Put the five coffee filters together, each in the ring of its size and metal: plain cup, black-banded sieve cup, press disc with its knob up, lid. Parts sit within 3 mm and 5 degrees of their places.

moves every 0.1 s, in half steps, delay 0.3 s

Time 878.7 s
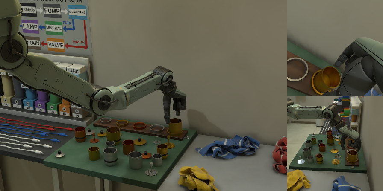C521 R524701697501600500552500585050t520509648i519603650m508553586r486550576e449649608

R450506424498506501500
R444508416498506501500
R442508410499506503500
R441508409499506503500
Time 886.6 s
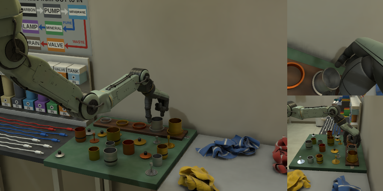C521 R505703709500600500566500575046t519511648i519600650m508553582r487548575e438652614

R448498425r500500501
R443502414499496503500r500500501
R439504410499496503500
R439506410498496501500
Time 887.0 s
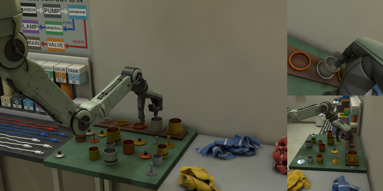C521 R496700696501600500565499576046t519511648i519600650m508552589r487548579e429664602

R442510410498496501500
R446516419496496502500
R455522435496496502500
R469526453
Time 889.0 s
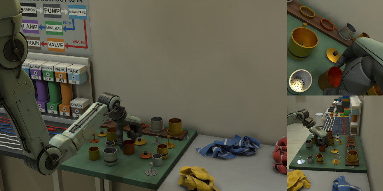C521 R475715665500600500560500580031t519521649i519590650m508552589r487548580e408680573

Rt501503499i501495499r500500499
Rt501509499i502491499m500500497r500500497
R500498500t501513498i502487498m500500496r500500496
R500488500
R502476504t501513498i501487497m500500496r500500496
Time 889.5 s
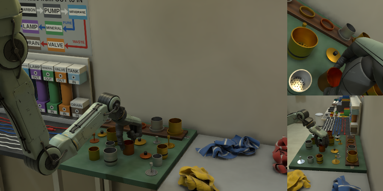C521 R475715665500600500560500580028t520522648i520587650m508552589r487548579e408680573

R505462520m500500496
R508456540m500500496r500500497
R512462567t501514498m500500496r500501497
R516476590
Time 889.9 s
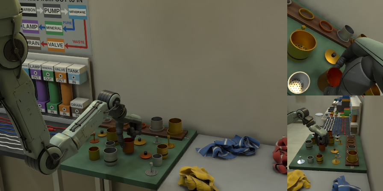C521 R476710666500600500560500580027t520523648i520586650m508552583r487548574e410679576

R519488600i502488498m500500496r500501497
R520496601
R520498601m500501497r500501497
R520498601
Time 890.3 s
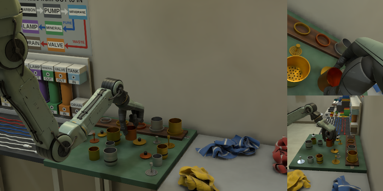C521 R479705685499600499560501580027t520523648i520586650m508552579r487549571e418673591

R519498600
R518500593r500502499
R514504575
R512508557
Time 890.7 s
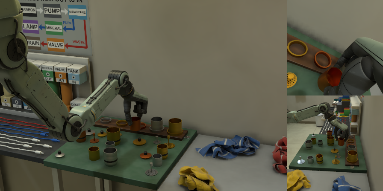C521 R483704707499600499560501580027t520523648i520587650m508553576r487550568e426662608

R507512534
R503512516
R501508506
hold
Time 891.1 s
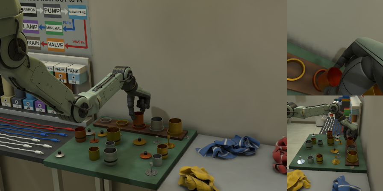C521 R486706720499600499560501580027t520523648i520587650m508553576r487552567e430653619

R499502498
hold
hold
hold
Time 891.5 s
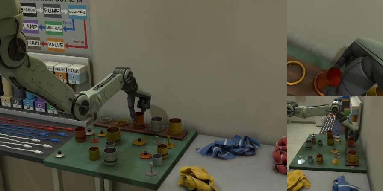C521 R486707721500600500560500580027t520523648i520587650m508553576r487552567e430652619

R503502501
R504506503
R504512503
R501516502
R500514500
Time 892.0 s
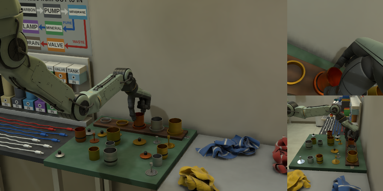C521 R486708721500600500560500580027t520523648i520587650m508553576r487552567e430652619

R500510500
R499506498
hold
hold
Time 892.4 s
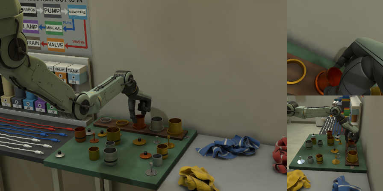C521 R487711721500600500560500580027t520523648i520587650m508553576r487552567e430652620

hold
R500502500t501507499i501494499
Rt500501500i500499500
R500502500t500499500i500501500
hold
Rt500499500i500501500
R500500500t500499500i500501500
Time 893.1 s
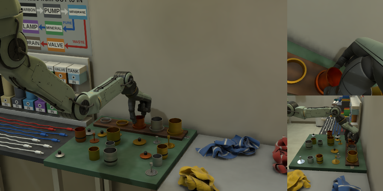C521 R487712721500600500560500580030t520522649i520588650m508553576r487552567e430652620

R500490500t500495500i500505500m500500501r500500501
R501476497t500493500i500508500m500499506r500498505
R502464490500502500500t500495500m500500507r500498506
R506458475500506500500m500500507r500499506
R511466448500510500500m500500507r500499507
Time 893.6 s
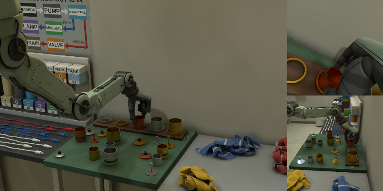C521 R487710721500600500560500580034t519519649i520591650m508553576r487552568e430652619

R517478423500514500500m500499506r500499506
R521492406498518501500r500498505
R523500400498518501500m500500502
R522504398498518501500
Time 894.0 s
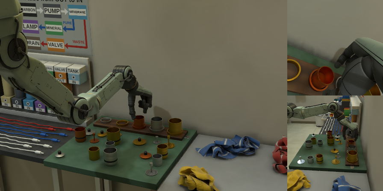C521 R488702713500600500565500576040t520515649i520597650m508553586r487550576e428659612

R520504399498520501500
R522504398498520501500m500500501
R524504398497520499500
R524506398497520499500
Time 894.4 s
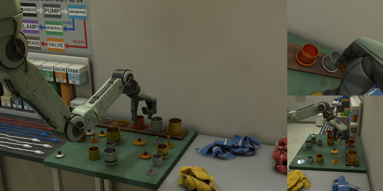C521 R493702691500600501575500566040t520515649i520597650m508552589r487548580e425668598

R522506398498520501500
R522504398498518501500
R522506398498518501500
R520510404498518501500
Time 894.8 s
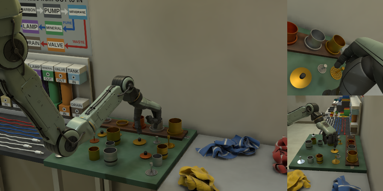C521 R498703669500600500584500554040t520515649i520597650m508552590r487548580e421674586

R519512411497518499500
R516520428497516499500
R511526448500512500500
R506524471
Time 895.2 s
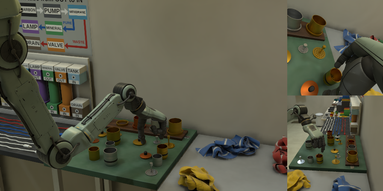C521 R502704647500600501591500542040t520515649i520597650m508552590r487548580e416678575

R503518488497502499500
R501510497
hold
hold
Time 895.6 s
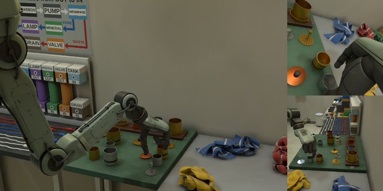C521 R504709637500600501593500536040t520515649i520597650m508552590r487548580e413679571

R500500500
R500502500t500502500i500498500
R503516501t500505500i500495500
R503528501
R502532499t500505500i500495500
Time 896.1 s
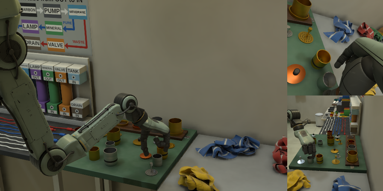C521 R504710637500600500594500535040t520515649i520597650m508552590r487548580e413679572

R502528499t500504500i500495500
R500520500i500495500
R500510500t500503500i500495500
Rt500504500i500495500
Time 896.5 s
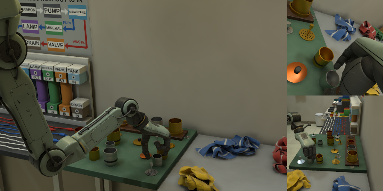C521 R505716637500600499594500535032t519521649i520591650m508552590r487548580e413679571

Rt500504500i500495500
Rt500504500i500495500
Rt500504500i500495500
Rt500501500i500499500
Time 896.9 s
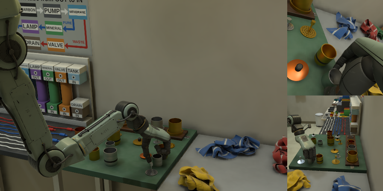C521 R505718637500600500594500535025t520525649i520585650m508552590r487548580e412680571

Rt500504499i500495499m500500499r500500499
Rt500509498i501491498m500500496r500500497
R500498500t501513498i502487497r500500496
R500488500t501512498m500500496
R500472500t501513498i502487497m500500496r500500496
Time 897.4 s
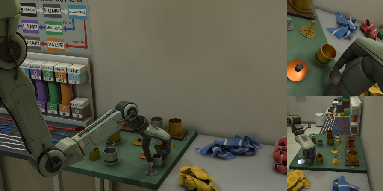C521 R505718637500600500594500535021t519527648i520582650m508552588r487548579e412680571

R498446501m500500496
R496426506500498500500m500500496r500500497
R488424521500494500500m500500496r500501497
R477434540501492502500
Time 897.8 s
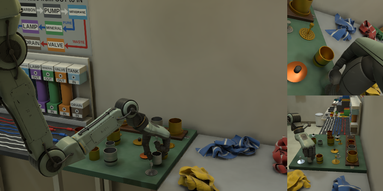C521 R505711637500600500594500535020t519528649i520581650m508552583r487548574e413679571

R464454564501488502500m500500496r500501497
R455476582500486500500
R448492591500486500500m500501497r500501498
R445502593500484500500
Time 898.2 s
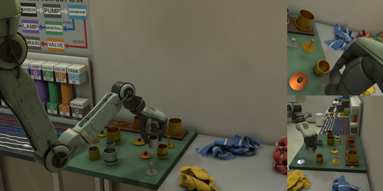C521 R500697646500600500591500541020t519528649i520581650m508553579r487549571e417677577

R445504593500484500500m500501499r500502498
R446504595501484502500
R446504595501484502500
R445506593500486500500
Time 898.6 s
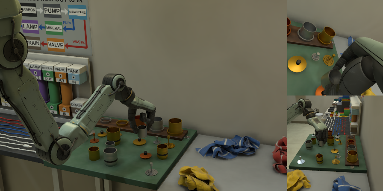C521 R488697666501600499586500551020t519528649i520581650m508554576r487550568e416675585

R445504593502486499500
R446504595503484501500
R447504592503484501500
R447504592503484501500
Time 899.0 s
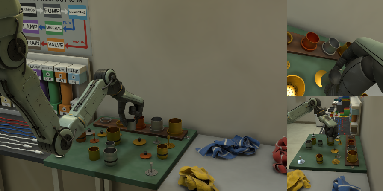C521 R476698687501600499579500561020t519528649i520581650m508554576r487551567e416672595

R446504595501484502500
R446504595502484499500
R446504595502484499500
R447506592503486501500
